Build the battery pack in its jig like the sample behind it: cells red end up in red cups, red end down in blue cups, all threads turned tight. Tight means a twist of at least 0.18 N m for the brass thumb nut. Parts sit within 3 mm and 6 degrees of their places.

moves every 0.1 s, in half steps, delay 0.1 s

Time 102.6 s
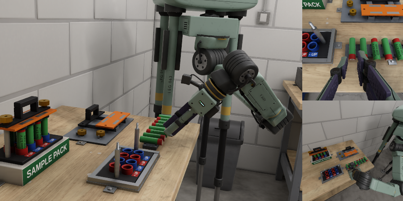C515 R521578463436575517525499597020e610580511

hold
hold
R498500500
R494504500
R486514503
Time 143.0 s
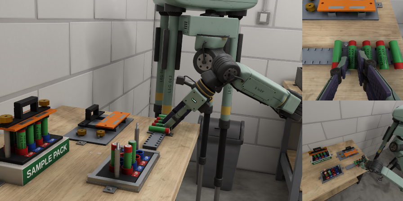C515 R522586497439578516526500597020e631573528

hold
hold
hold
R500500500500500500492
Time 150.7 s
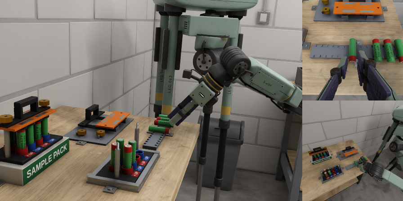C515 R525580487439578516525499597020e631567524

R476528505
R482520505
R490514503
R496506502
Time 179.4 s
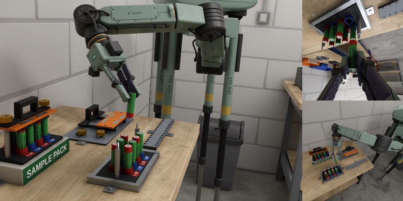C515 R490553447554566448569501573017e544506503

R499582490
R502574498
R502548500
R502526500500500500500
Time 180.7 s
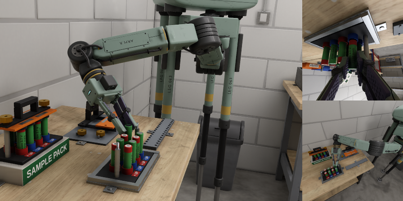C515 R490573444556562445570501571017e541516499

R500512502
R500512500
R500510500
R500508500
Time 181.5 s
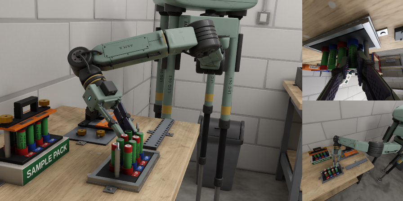C515 R490576444556562445570501572017e541518499

hold
R500490500
R500476504
R499458516502506500500e514480503
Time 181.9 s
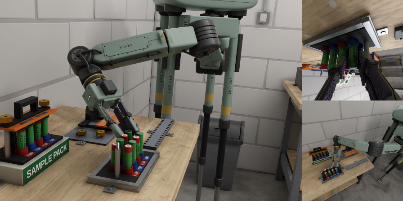C515 R490575444556562444570501571027e541518499

R496450530502514500500
R489458557504526502500
R485478583506536502500
R480492607508548502500
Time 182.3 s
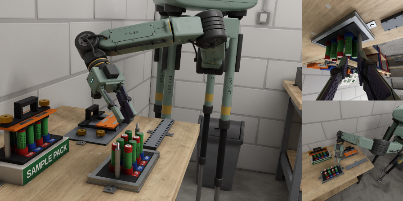C515 R488566454547564438580500560020e546511500

R479502621510554501500
R477506630512558501500e544480503
R477506628512558499500e535512490
R477508624512558501500e527524486
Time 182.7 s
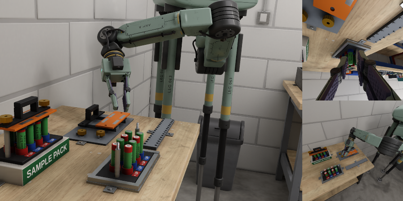C515 R483566480518568429597498523020e556504502

R479510615510554501500e520516491
R480514603510548501500
R481518581508540502500
R487520549506526502500
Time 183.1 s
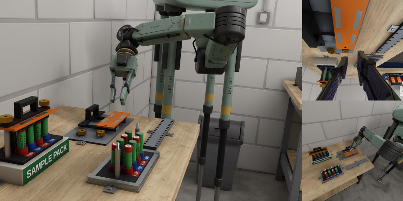C515 R479568503491573432599499485020e561507500

R492520527504514500500
R497516510
R498508500502502500500
hold
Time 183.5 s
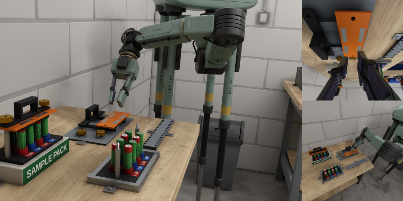C515 R478572509484574435597499476020e561509499

hold
hold
R500502500500500500540
R500502500500500500540
R500504500500500500540
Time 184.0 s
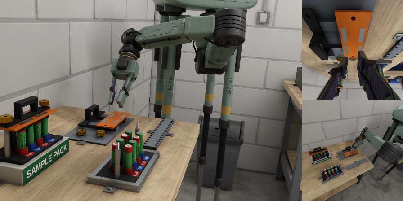C515 R478572508484574435597500475022e561509499

R500508498500500500540
R500514496500500500537
R500516496
R500518496
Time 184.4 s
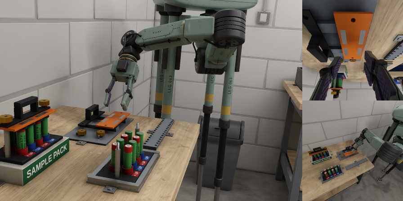C515 R478574508484574435597500475054e561510499

R498520494
R498522494
R500522494
R500520494
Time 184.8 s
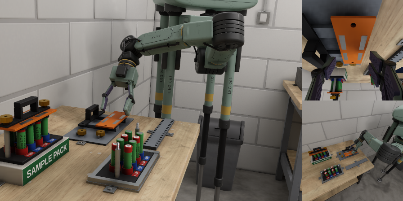C515 R477579507484574435597499475069e560512498

R500522496
R498520496
R498518496
R500512496
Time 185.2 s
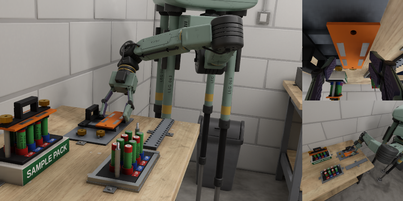C515 R477583505484574435597500475069e559514497

R500510496
hold
hold
R500500500
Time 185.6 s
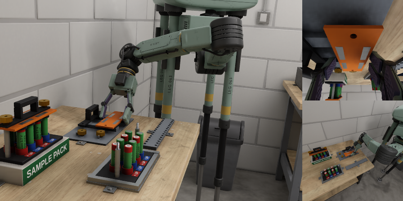C515 R477585505484574435597500475069e559515497

hold
hold
R500500500500500500481
hold
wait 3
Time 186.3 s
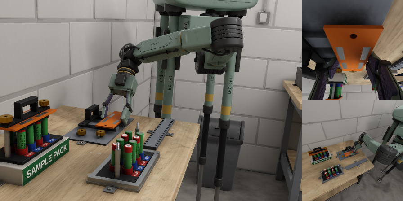C515 R477585505484574435597500475058e559515497

hold
hold
R500500500500500500490
R500494500
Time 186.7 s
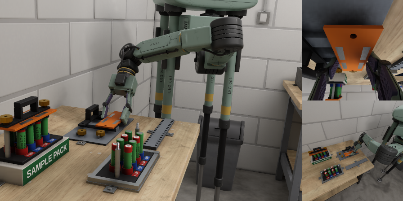C515 R477585505484574435597500475057e559515497

R500480500
R502462494e518488503
R505442484
R508442463e542498500
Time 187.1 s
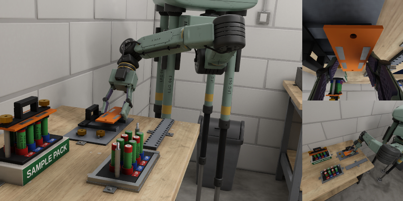C515 R477579504484574435597500475057e561513497

R513452441e557526489
R517468415e568526492
R522476395500500502500e572512504
R525476384e571508508
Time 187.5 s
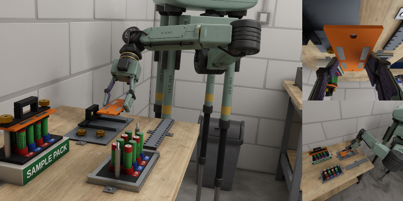C515 R480570489484575436597500475057e572516497

R529474376e563510508
R529476374e552510507
R529476374e540512506
R527478380
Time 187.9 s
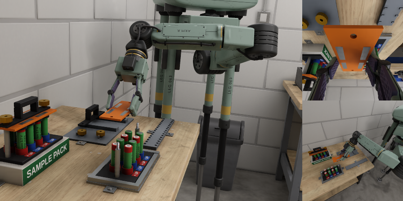C515 R486565462483575436597500475057e586518498

R525480382
R522490395
R519502415
R513514441
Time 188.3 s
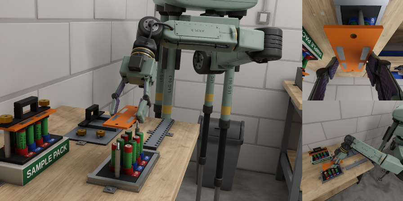C515 R492561438483575436597500475057e590520499

R506522466
R501522486
R500514496
R500508500
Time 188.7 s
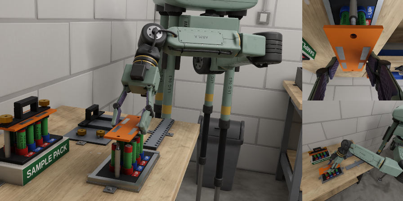C515 R493566431483575435597500475057e590523498

hold
hold
hold
R500502500
R500506500
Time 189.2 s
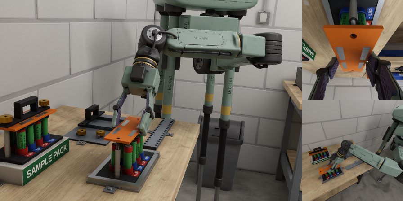C515 R493566431483575436597500475057e590523498

R500508500
R500508500
R500510500
R500510500
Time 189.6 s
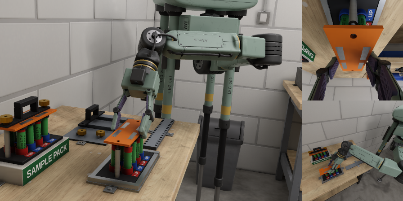C515 R493568431483575436597500475057e590524497

R500510502
R500510502
R500510500
R500510500
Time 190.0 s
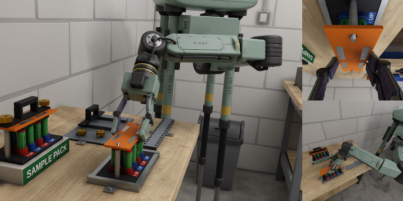C515 R493570431483574435597500475057e590525497

R500508500
Re502512498
hold
R500502500500500500500
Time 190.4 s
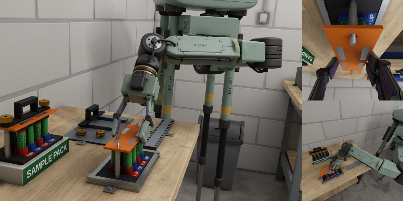C515 R493571431483574435597500475057e590526497

hold
hold
R500502500500500500510
R500502500500500500509
hold
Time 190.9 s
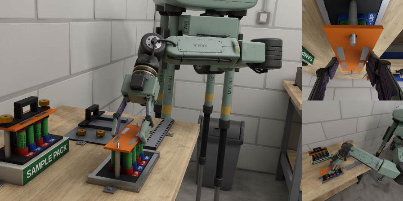C515 R494572431483574435597500475059e590527497

hold
hold
R500492500
R500480502
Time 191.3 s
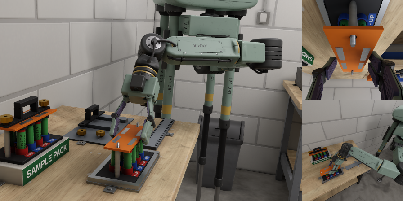C515 R493572431483574435597500475066e590527497

R496464508
R493452516
R484456539
R476474562
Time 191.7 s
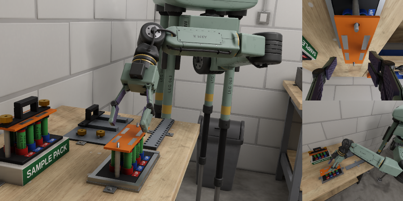C515 R492563434483574435597500475066e590523498

R465492584
R458502603
R453506615
R453508617e452486495
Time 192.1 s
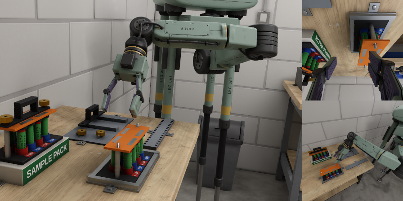C515 R484562454483574435597500475066e586518498

R451508621e442490493
R453508617e434488494
R451508621e422482499
R451508621e412484503
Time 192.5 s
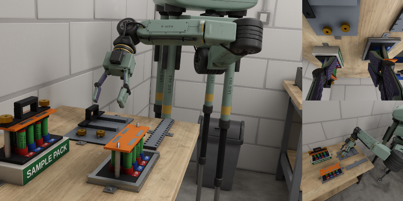C515 R474563480483574435597500475066e574515497

R451508617e406490505
R454508611e404492510
R459514595
R466518574
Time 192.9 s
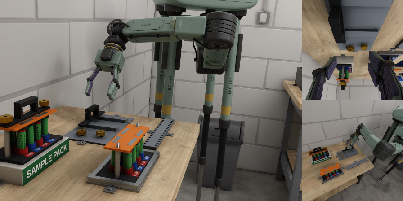C515 R464565505483574435597500475066e554512498

R478520543
R487518521
R494514506
R498510500
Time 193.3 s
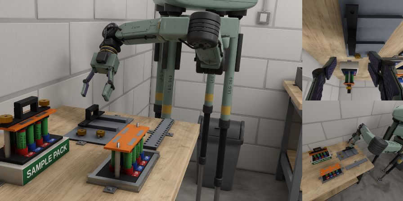C515 R459569513483574435597500476066e542512500

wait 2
R500500500
hold
R500500500500502500466
R500504500
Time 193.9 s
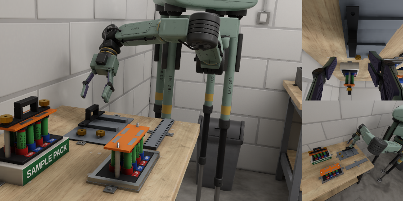C515 R459570513483574435597500475066e542513500

R498508498
R498516494
R497524490
R497530488
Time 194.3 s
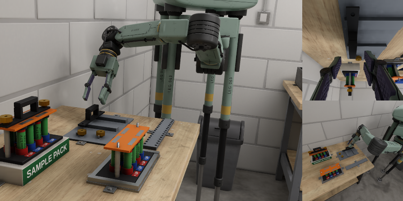C515 R459572513483574435597500475043e542514500

R495532490
R498524492
R498514494
R500508498
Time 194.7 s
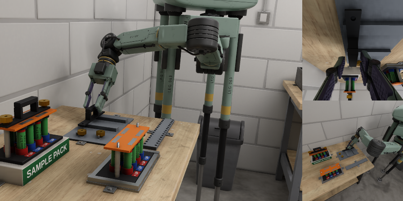C515 R458578510483574435597500475032e542516499

hold
R500500500
hold
R500500500500500500480
R500500500
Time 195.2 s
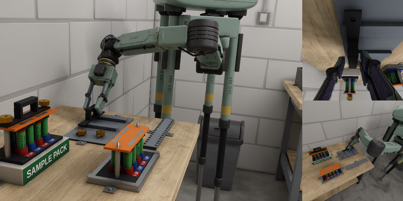C515 R458579510483574435597500474032e542517499

hold
hold
hold
hold
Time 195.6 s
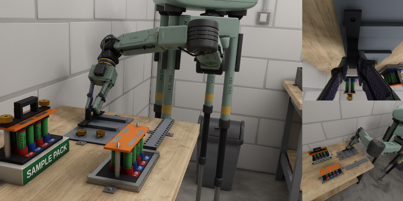C515 R458579510483574435597500474018e542517499

hold
R500500500500500500492
hold
R500490500
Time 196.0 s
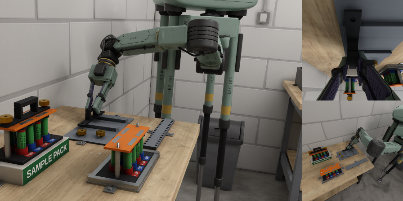C515 R458579510483574435597500474017e542517499

R500478500
R504460494e514488501
R507442484
R516442463
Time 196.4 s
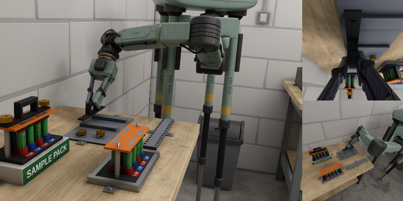C515 R459573509483574435597500474017e543515499

R527454442
R535468420
R544476401
R548478393e586510493
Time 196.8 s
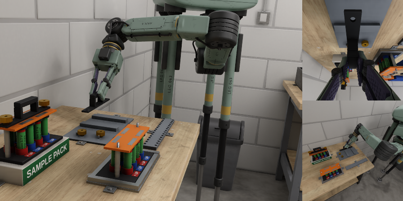C515 R465563495483574436597500474017e556511498

R552476387e584514495
R552478387e576510502
R551476385e570506506
R550478389e558512505
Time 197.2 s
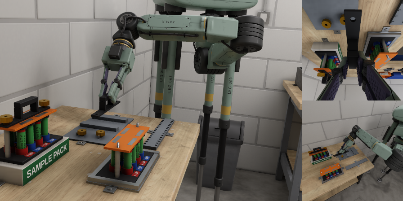C515 R476558470483575436597500474017e574513498

R551478385e550512505
R550480389e540512506
R548484397498498500500e530512504
R539494412e520514501
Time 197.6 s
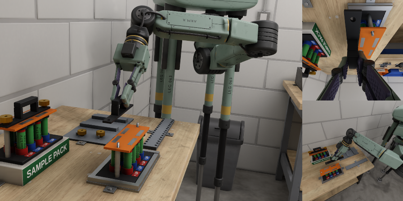C515 R487554446483575436597500475017e586516499

R530506432e516516499
R521516453
R511522475
R503520490
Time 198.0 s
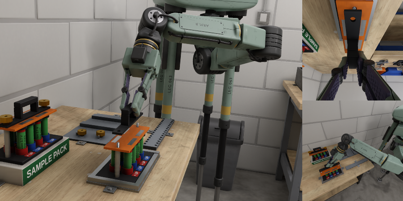C515 R494556432483574435597500475017e589519499

R500514498
hold
hold
R500500500
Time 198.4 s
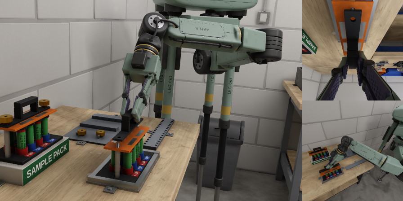C515 R494558431483574435597500475017e590521498

R500504500
R498508502502502500500
R498510502
R500512500
R500512500
